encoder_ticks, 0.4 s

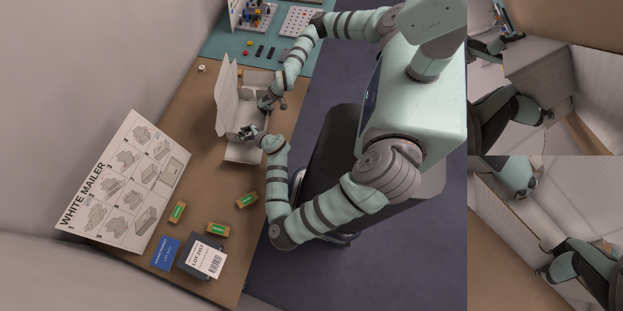R joints 55 43 -70 116 69 -98 107, 395 -86 22, -23 -3 -97, 97 12 -23, 0, tips 13 34 104, 18 43 105, 3 44 105. L joints 36 40 -63 116 1 -62 11, 474 72 56, 87 23 -43, -23 97 6, 0, tips 12 -36 104, 14 -45 105, 5 -38 53. Torso joints 306. Base. Camera 228 515 896, 25 -38 -89, -93 -34 -12
2677,2535,1247,3370,2828,928,3265,0,13,34,104,18,43,105,3,44,105,2453,2503,1326,3372,2062,1343,2168,0,12,-36,104,14,-45,105,5,-38,53,306,0,0,2048

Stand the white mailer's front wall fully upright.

2658,2550,1242,3442,2720,903,3315,3,13,31,104,18,46,106,4,48,105,2442,2492,1322,3360,2027,1345,2175,0,19,-73,79,22,-10,79,5,-38,53,305,0,0,2048
